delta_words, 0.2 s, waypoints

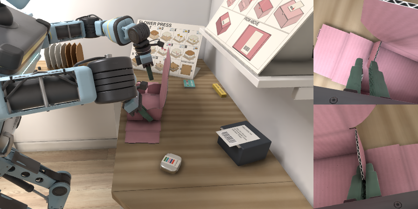R -21 499 708, 63 78 3, 5 0 -100, 3. L -22 420 930, 23 97 5, 17 0 -98, 13. Base. Camera 517, 1 53 85, 100 -2 0

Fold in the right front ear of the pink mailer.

R right 5 down 13 near 3 tipright 1 open 1 L left 4 down 5 away 59 cw 4 tipleft 1 B500500500
